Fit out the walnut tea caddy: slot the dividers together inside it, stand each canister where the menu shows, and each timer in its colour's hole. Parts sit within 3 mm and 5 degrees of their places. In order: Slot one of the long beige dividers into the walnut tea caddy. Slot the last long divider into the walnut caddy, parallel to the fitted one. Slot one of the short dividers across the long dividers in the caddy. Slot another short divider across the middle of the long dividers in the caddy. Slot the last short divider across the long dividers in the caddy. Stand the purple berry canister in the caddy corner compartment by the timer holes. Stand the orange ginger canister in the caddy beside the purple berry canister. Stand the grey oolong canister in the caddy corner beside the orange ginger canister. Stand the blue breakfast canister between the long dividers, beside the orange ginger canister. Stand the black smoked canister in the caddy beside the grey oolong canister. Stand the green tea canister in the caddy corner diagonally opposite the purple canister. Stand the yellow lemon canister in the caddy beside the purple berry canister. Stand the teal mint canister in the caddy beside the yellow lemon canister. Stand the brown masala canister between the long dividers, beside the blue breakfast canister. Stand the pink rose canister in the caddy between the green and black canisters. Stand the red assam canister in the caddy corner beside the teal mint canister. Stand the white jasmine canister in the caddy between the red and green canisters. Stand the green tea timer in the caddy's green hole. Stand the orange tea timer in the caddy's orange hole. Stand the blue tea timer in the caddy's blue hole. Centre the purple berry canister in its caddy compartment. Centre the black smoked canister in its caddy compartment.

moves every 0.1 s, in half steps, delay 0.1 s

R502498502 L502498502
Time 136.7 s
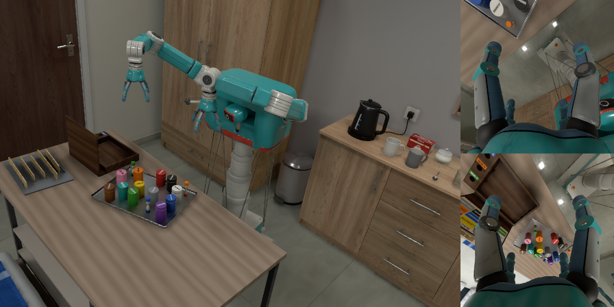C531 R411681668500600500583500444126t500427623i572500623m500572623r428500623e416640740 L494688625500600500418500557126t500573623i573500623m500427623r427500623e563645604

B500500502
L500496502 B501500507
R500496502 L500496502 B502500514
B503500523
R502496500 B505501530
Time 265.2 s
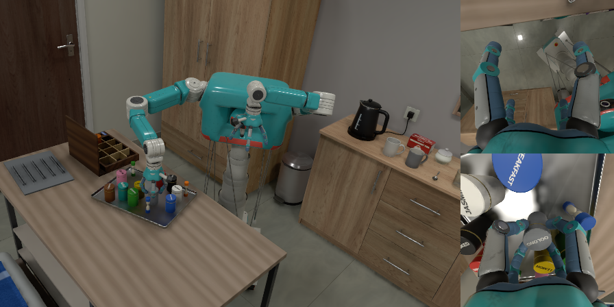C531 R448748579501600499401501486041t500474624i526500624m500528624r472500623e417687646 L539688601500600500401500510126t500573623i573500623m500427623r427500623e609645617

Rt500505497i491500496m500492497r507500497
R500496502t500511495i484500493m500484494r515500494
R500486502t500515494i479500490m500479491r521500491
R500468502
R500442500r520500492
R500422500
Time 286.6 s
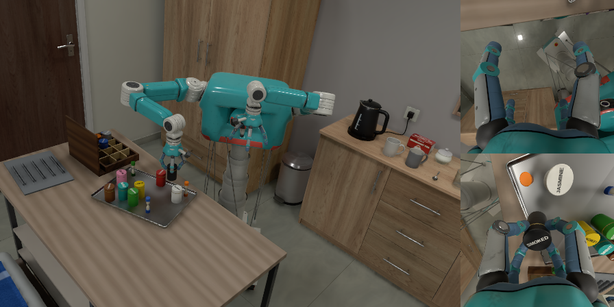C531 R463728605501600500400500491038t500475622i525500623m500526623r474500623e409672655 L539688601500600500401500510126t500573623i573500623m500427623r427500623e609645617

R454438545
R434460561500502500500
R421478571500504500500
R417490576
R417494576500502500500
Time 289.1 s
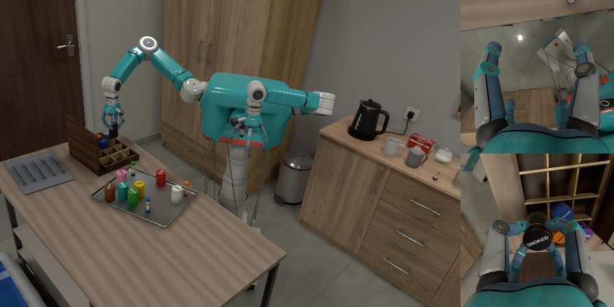C531 R381730677500600499400500502038t500475622i525500623m500526623r474500623e411647737 L539688602500600500401500510126t500573623i573500623m500427623r427500623e609645617

hold
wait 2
R498508502
R498520502
R500540500498500498500
R500554500
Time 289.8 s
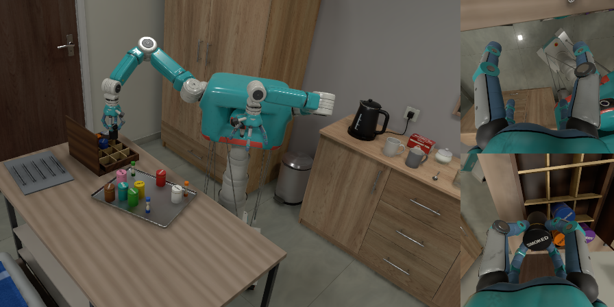C531 R381735677500600499400500502038t500475622i525500623m500526623r474500623e410648736 L539688602500600500401500510126t500573623i573500623m500427623r427500623e609645617

R500560502500500500500
R500556502t500509497i485501494m500485494r515501494
R500540502t500503499i495500498m500495498r505500498
R500522502t500499500i501500500m500501500r499500500
R500508502t500498500i502500500m500502500r498500500
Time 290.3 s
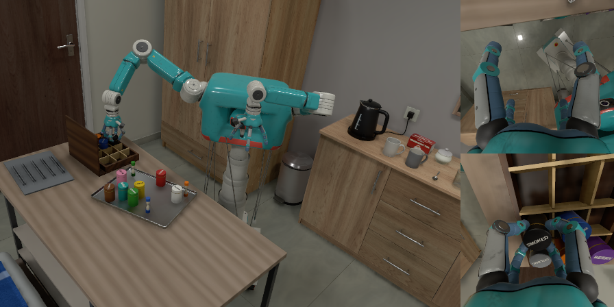C531 R381748677501600499400501502040t500474623i526500623m500527623r473500623e406650730 L539688602500600500401500510126t500573623i573500623m500427623r427500623e609645617

Rt500497500i503500500m500503500r497500500
Rt500496500i504500500m500504500r496500500
hold
Ri503500500
R500494500t500498500i502500500
R500484500
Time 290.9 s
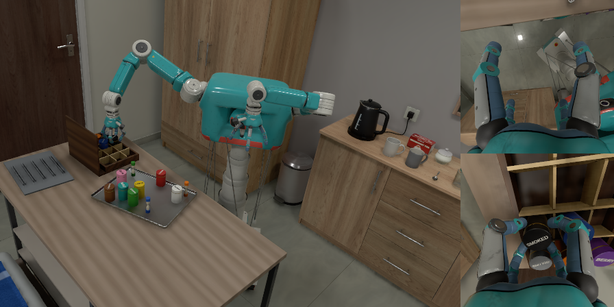C531 R381748677500600499400501502049t500469623i531500623m500532623r468500623e406650730 L539688602500600500401500510126t500573623i573500623m500427623r427500623e609645617

R500472500t500498500i502500500m500501500r499500500
R502452500e513494524
R505438493m500501500r499500500e514496526
R514440472500496500500
R525452444500494500500
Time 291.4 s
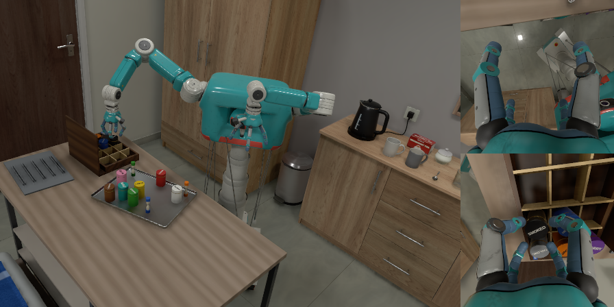C531 R381737676500600499400500502053t500467623i533500623m500533623r467500623e408648734 L539688602500600500401500510126t500573623i573500623m500427623r427500623e609645617

R535470419500492500500
R542484406500490500500
R545492401500488500500
R547496401500490500500
R545498399500490500500
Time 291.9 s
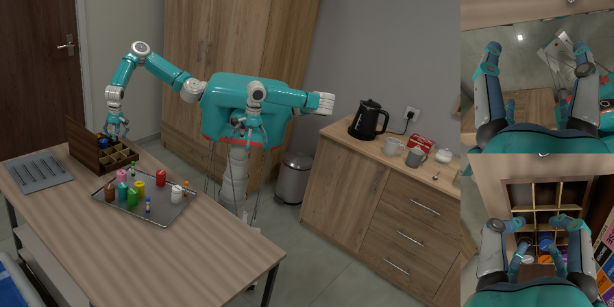C531 R392731653500600499400500493053t500467623i533500623m500533623r467500623e401653719 L539688602500600500401500510126t500573623i573500623m500427623r427500623e609645617

R545498399500490500500
R545498399500488500500
R545498401500488500500
R545498401500490500500
R547498401498490500500e505526400
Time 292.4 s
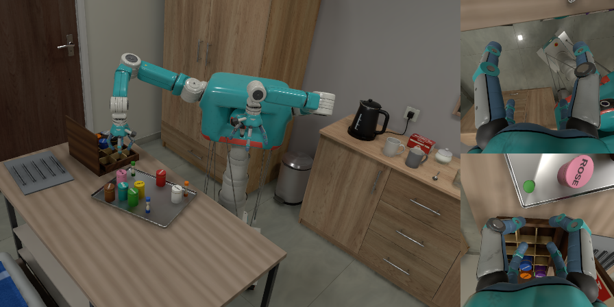C531 R404732626500600500401500483053t500467623i533500623m500533623r467500623e396662694 L539688602500600500401500510126t500573623i573500623m500427623r427500623e609645617

R547498401498490500500
R545496401498488500500
R545498401500488500500
R545498401500490500500
R547500401500490500500
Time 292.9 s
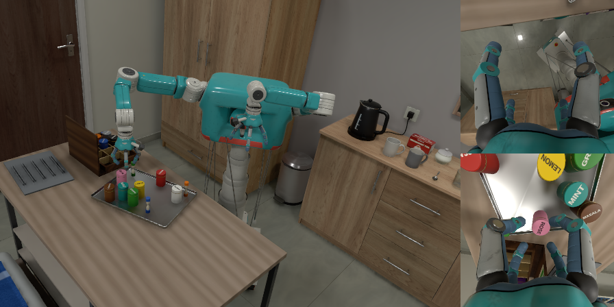C531 R416732599501600500404501473053t500467623i533500623m500533623r467500623e402669667 L539688602500600500401500510126t500573623i573500623m500427623r427500623e609645617

R546504403498490500500
R541516412498490500500
R533526429
R520528457
R508522483498498502500
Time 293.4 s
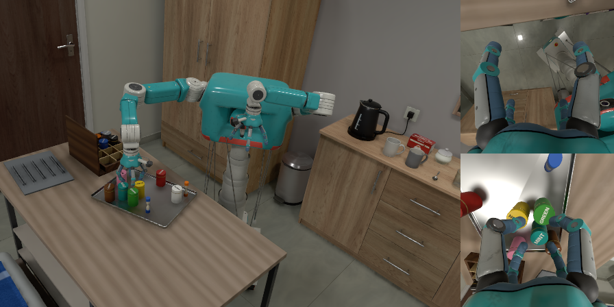C531 R427736576501600500406501466053t500467623i533500623m500533623r467500623e415676647 L539688601500600500401500510126t500573623i573500623m500427623r427500623e609645617

R501514496
hold
R500500502
hold
hold
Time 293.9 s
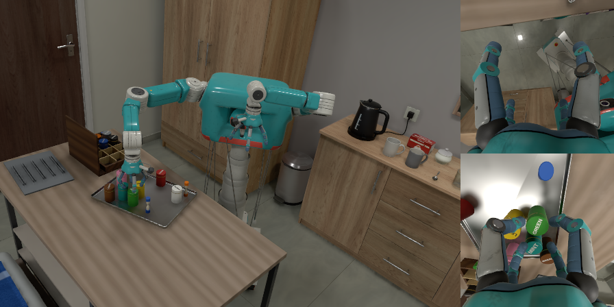C531 R428739574500600499406500466053t500467623i533500623m500533623r467500623e416677646 L539688601500600500401500510126t500573623i573500623m500427623r427500623e609645617

hold
hold
R500506502
R502516502
R502530502
R502536502t500504500i496500500m500496500r504500500
